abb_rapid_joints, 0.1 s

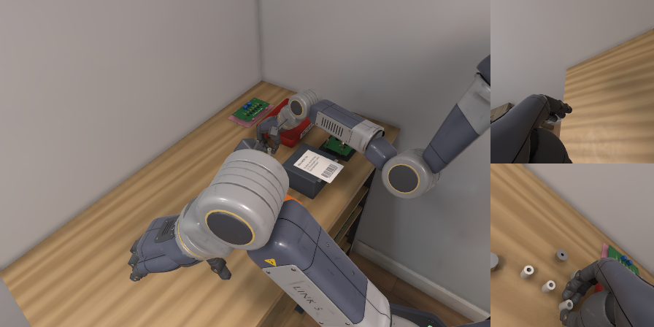R joints -11 28 47 72 -13 -55 -11, 560 -378 24, 0 0 -100, 91 -41 0, 12, tips 15 33 125, 24 59 126, 6 61 126, -10 43 56, -22 41 51. L joints -4 42 -3 99 -2 -104 6, 553 155 276, 0 0 -100, -100 0 0, 96, tips 15 12 123, 21 -106 124, 4 -106 125, -13 -107 122, -28 -104 102. Torso joints 697. Base. Camera 375 325 697, 26 -66 -71, -96 -28 -9
T_ROB_R: MoveAbsJ [-10.6,27.8,47.2,72.1,-13.4,-55.3,-11.2], vmax, fine, tool0;
T_ROB_R: g_MoveTo 12.3;
T_ROB_R: Set_thumb [14.7,32.6,124.6];
T_ROB_R: Set_index [24.0,59.2,125.5];
T_ROB_R: Set_middle [6.2,60.6,125.6];
T_ROB_R: Set_ring [-10.2,42.5,56.0];
T_ROB_R: Set_little [-21.9,41.5,51.4];
T_ROB_L: MoveAbsJ [-3.8,41.6,-3.4,99.1,-2.1,-103.9,5.9], vmax, fine, tool0;
T_ROB_L: g_MoveTo 96.0;
T_ROB_L: Set_thumb [15.0,12.0,123.1];
T_ROB_L: Set_index [21.1,-105.7,124.2];
T_ROB_L: Set_middle [4.0,-106.2,125.3];
T_ROB_L: Set_ring [-12.6,-106.9,121.5];
T_ROB_L: Set_little [-28.2,-104.4,102.2];
Set_torso [697.3];
Set_base [0.0,0.0,0.0];

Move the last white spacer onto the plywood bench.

T_ROB_R: MoveAbsJ [-10.8,28.4,46.9,75.0,-13.6,-58.6,-11.5], vmax, fine, tool0;
T_ROB_R: g_MoveTo 24.2;
T_ROB_R: Set_thumb [14.8,26.8,124.6];
T_ROB_R: Set_index [24.0,65.9,125.5];
T_ROB_R: Set_middle [6.1,67.1,125.6];
T_ROB_R: Set_ring [-10.2,39.9,60.7];
T_ROB_R: Set_little [-21.8,40.5,54.3];
Set_base [-0.2,0.0,0.0];
